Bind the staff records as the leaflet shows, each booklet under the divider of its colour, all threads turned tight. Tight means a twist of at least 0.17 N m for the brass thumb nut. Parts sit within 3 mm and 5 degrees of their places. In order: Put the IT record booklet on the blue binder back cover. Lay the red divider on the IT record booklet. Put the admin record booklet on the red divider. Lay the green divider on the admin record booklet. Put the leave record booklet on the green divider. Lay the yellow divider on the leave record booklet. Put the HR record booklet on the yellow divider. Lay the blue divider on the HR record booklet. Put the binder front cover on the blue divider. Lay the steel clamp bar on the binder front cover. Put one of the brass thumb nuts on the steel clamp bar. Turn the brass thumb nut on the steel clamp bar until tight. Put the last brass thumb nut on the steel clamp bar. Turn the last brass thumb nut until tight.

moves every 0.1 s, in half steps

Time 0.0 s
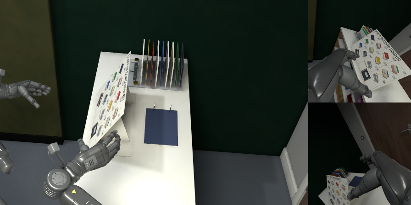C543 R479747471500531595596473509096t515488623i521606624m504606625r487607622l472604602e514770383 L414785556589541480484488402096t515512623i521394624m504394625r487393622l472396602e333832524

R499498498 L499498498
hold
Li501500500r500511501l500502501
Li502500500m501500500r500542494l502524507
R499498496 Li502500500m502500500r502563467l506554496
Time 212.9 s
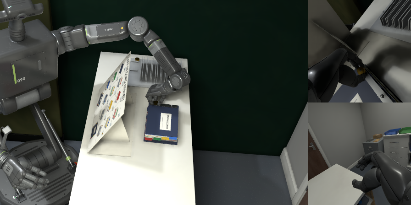C543 R432796464584553510529471409035t515522624i524572625m507572625r490540566l479539560e307769493 L534832610500600500592500460016t515468624i524437625m506437625r490457556l478458551e507752645

Lt500497500i500501500m500501500r500501500
L497496500500484500500t501500500i500499500m500499500
L498498501500444500500t501501500i500498500m500499500
L498498501500404500500t500501500i500498500m500498500
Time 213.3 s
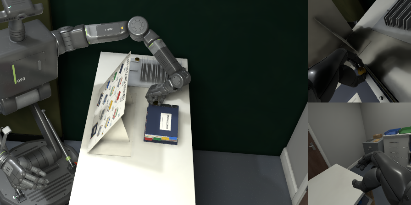C543 R431796464584553510529471409035t515522624i524572625m507572625r490540566l479539560e307769493 L534832610500600500596500473020t516470624i525435626m506436625r490458556l478458551e507753647

L500498503500380500500t500502500i499498500m500497500e490508577
L498498504500376500500m500499500
L498498504500376500500i500500499
L497498502500378500500t500501500r500500501l500500501
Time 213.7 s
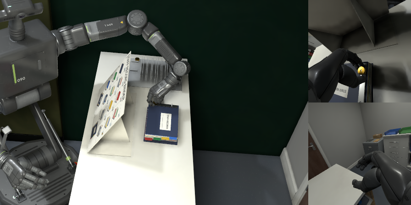C543 R432796464584553510529471409035t515522624i524572625m507572625r490540566l479539560e307769493 L534832610500600501591500541023t516472624i524433625m506434625r490458556l478458551e504755664

L498498501500386500500t500502500i501500500m500499500r500502503l500501504
L496498501500392500500i500499501r500501506l500501503
L494500499500398500500m501499500r500501504l501502505
L495500496499398498500l500500503
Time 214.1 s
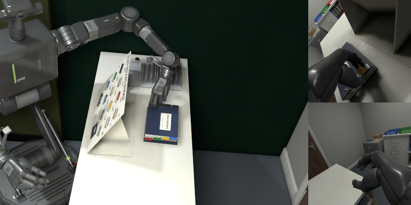C543 R432796464584553510529471409035t515522624i524572625m507572625r490540566l479539560e307769493 L534832611500600501530499595026t515473624i524433626m506433625r490460561l478460555e493768687

L499498496499398498500m500499500r500500502l500500503
L503496500500396500500l500500502
L501496502500402500500r500500502
L500496500500432500500r500500502e477516520
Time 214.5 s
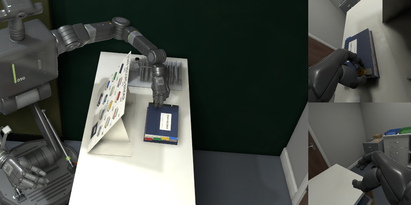C543 R431796464584553510529471409035t515522624i524572625m507572625r490540566l479539560e307769493 L534832610499600500472500596027t515474624i524433626m506433625r490460563l478460558e483787696

L500498500499468498500r500500502
Lr500500502l501501501
hold
hold
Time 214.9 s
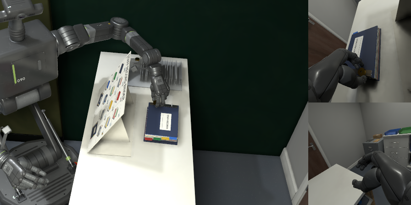C543 R431796464584553510529471409035t515522624i524572625m507572625r490540566l479539560e307769493 L534832610500600499452501588026t515474624i524433626m506433625r490460566l479461559e481787697

hold
L497498500t500498500i500503500m500501500
Lt500495500i500506500m500504500
L497498500501502502500i500506500
L498500501501508502500t499500500m500504501
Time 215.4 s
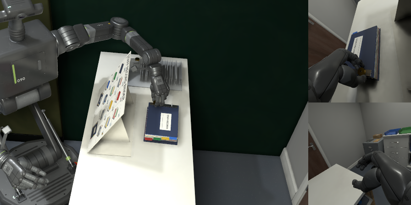C543 R431796464584553510529471409035t515522624i524572625m507572625r490540566l479539560e307769493 L534832610500600500452500588020t515472625i524437626m506436625r490460566l479461559e481787697

L498500501502538499500t500494499i499504499m500501500
L498500501502570499500t502483495i498508497m500505497r500500498l500500498
L497500500500594500500t503474491i498513495m500510495r500500497
L499498498498600501500t502477492r500500497l501500497
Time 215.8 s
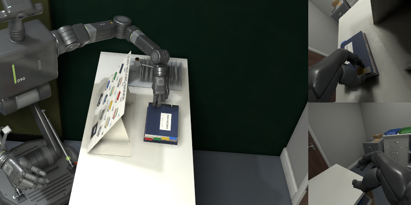C543 R431796464584553510529471409035t515522624i524572625m507572625r490540566l479539560e307769493 L534832611500600501497499600016t516469624i524439625m506438624r490460564l479461558e486783694

L499498498500602500500r500500497
L498496501500600500500t502479492r500500497l501499497e568352414
L501496502500602500500t502480493i497510497m500508497r500500497
L498496497498606501500t501482494m500508497r500500497l500500498
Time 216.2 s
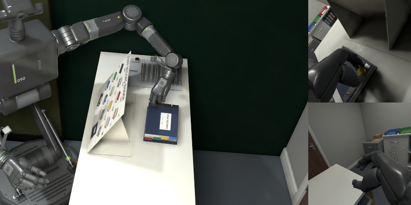C543 R432796464584553510529471409035t515522624i524572625m507572625r490540566l479539560e307769493 L534832611500600501560499580016t518469624i523437626m506438624r490460560l479460554e498759679

L496496495497616500500t499484495m500506498r500499497l500500498
L496498498497622500500t497484494i499513496m500505498l500500498
L494498499500624500500t496485495i500513496m500499500l500499498
L495498504502624499500t498488496i500512496m500499500r499499498
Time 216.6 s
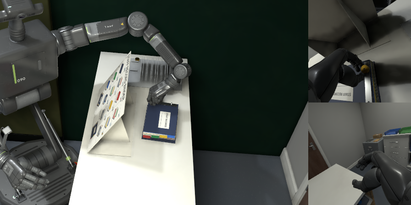C543 R432796464584553510529471409035t515522624i524572625m507572625r490540566l479539560e307769493 L534832610500600500599500513004t514460621i523440625m506442623r490459557l479460552e505753656

L497496502502622499500t502494499i500509498m500499501l500499499
L500496503500590500500t502504502i500502500m500498501r500499499l500499499
L500496500500546500500r500499500l500499500
L501498502500512500500t500509503i500495501m500498502r500501506l500502505
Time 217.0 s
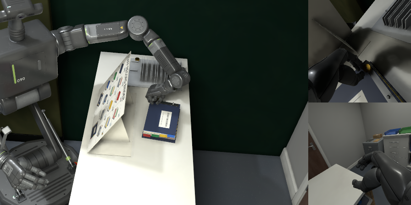C543 R431796464584553510529471409035t515522624i524572625m507572625r490540566l479539560e307769493 L534832610500600500593500463006t516462623i523442625m506440624r490458557l478459551e507752646

hold
Li501496500l500501504
Lr500500502
Lr500500502l501500502
Lt500505500i500494500m500495500r500500502
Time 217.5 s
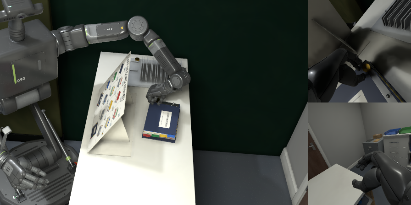C543 R432796464584553510529471409035t515522624i524572625m507572625r490540566l479539560e307769493 L534832610500600500593500463014t515467624i524438625m506439626r490459563l478461557e507752645

Lt500509500i500489500m500491500r500500502
Li500491500r500500502l500500502
hold
Li500501500
hold
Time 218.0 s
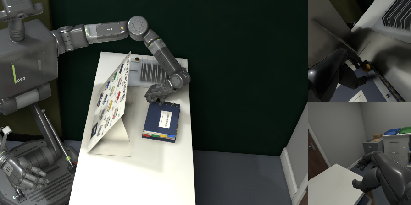C543 R432796464584553510529471409035t515522624i524572625m507572625r490540566l479539560e307769493 L534832610500600500593500463032t515476624i524429625m506430626r490459566l478461559e507752645

hold
hold
L500498503
L502498509
L504496515
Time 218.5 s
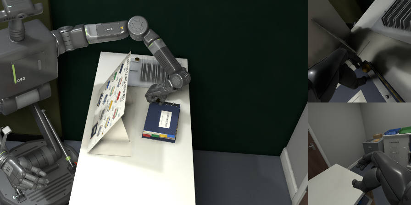C543 R432796464584553510529471409035t515522624i524572625m507572625r490540566l479539560e307769493 L534832611500600500593500463031t515476624i524430625m506430626r490459566l478461560e507752645

L506496521
L506498521500498500500
L504498519500490500500
L502498513500466500500
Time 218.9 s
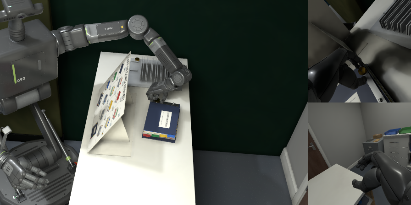C543 R432796464584553510529471409035t515522624i524572625m507572625r490540566l479539560e307769493 L536832615500600500595500467031t515476624i524430625m506430626r490459566l478461560e507752648

L500498507500428500500
L500498503500398500500
L498496501500386500500
L498496501500392500500
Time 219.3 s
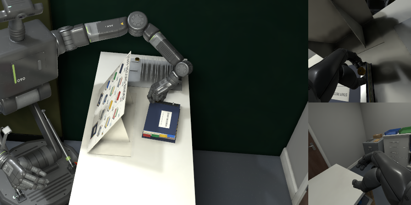C543 R432796464584553510529471409035t515522624i524572625m507572625r490540566l479539560e307769493 L536832615500600500595500531031t515476624i524430625m506430625r490459566l478461560e505754659

L497498500500404500500
L498498501500418500500
L498498501500428500500
L498496501499436498500
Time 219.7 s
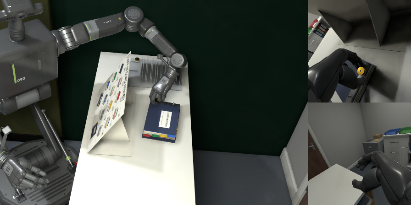C543 R432796464584553510529471409035t515522624i524572625m507572625r490540566l479539560e307769493 L536832615500600501569500572031t515476624i524430625m506430625r490459566l478461560e500758675

L497498500499440498500
L497498500500442500500
L497498500500438500500
L497496500500436500500
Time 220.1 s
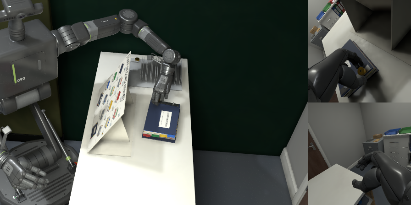C543 R432796464584553510529471409035t515522624i524572625m507572625r490540566l479539560e307769493 L536832615500600501530499596031t515476624i524430625m506430625r490459566l478461560e493770688

L497498500500434500500
L498498501500432500500
L498498501500428500500
L500498500500422500500
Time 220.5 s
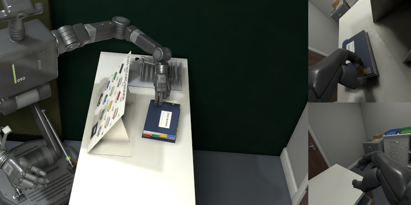C543 R431796464584553510529471409035t515522624i524572625m507572625r490540566l479539560e307769493 L536832615500600500484500599031t515476624i524430625m506430625r490459566l478461560e484785696

L499498498500416500500
L499498498500426500500
L499496498499456498500
L500496500500484500500
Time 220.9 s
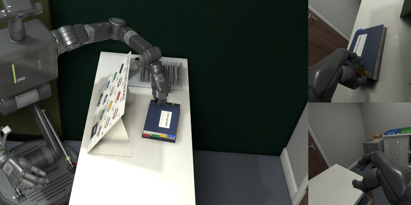C543 R431796464584553510529471409035t515522624i524572625m507572625r490540566l479539560e307769493 L536832615500600500447500585031t515476624i524430625m506430625r490459566l478461560e479789699

hold
hold
L500500500t500498500i500502500m500503500
Lt500495500i500507500m500505500
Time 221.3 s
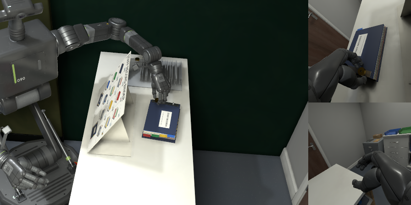C543 R431796464584553510529471409035t515522624i524572625m507572625r490540566l479539560e307769493 L536832615500600500447500585029t515475624i524431625m506432626r490459566l478461560e479789699

Li500504500m500505500
L499498498500504500500t500495500i500505500m500505500
L499498498500516500500t500496500i500504500m500505500
L500498500500532500500t500501500i500502500m500501500
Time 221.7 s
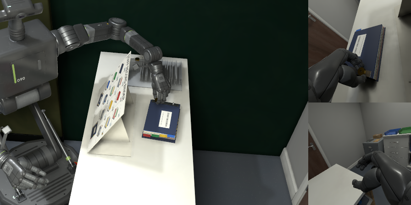C543 R431796464584553510529471409035t515522624i524572625m507572625r490540566l479539560e307769493 L536832615500600500452500588019t515471625i524437626m506437626r490459566l478461560e479789699

L500500500500548500500t501489497i499504499m500505498r500500499l501500499e516484491
L500500500500558500500t502478492i498508497m500509495r500500497l501500497
L499498498500560500500t502475491i498511496m500511495
L499498498500558500500t501477491r500500497l501500497
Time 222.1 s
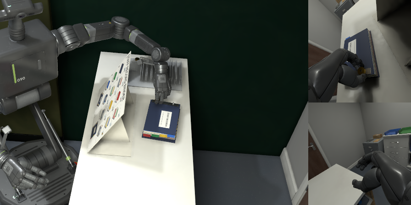C543 R432796464584553510529471409035t515522624i524572625m507572625r490540566l479539560e307769493 L536832615499600500487500599016t516469624i524438625m506439625r490459563l479461557e483785696

L499498498499554498500t501476491i498512496m499511495r500500497l501500498
L497496500499550498500l500500498
L497496500500546500500t501477492r500500497l500500498
L499498498500546500500t501481493i498509497m500509496l500500498
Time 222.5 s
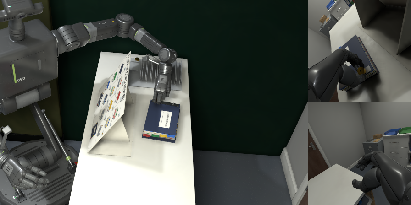C543 R432796464584553510529471409035t515522624i524572625m507572625r490540566l479539560e307769493 L536832615500600500520500598015t516468624i524438625m505439625r490460560l479461554e488779692

L499498498502544499500t500486496i499507498m501506498r500499497l500499498
L497498500502542499500t500487496l500499498
L497498500500540500500i499507498e530432460
L497498500500540500500t500487496i499506498m500506498r499499499l500499499
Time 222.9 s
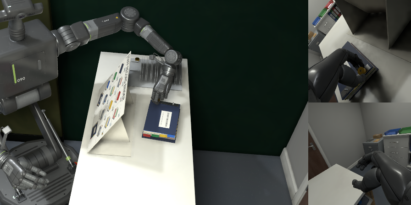C543 R432796464584553510529471409035t515522624i524572625m507572625r490540566l479539560e307769493 L536832615500600500546500589016t516469624i524438625m506438625r490459557l479460552e495765685

L497498500500540500500
L497498500500540500500r500499499l500499499
L497498500500542500500
L497498500500544500500t500486496i498507498m500507497r500499499
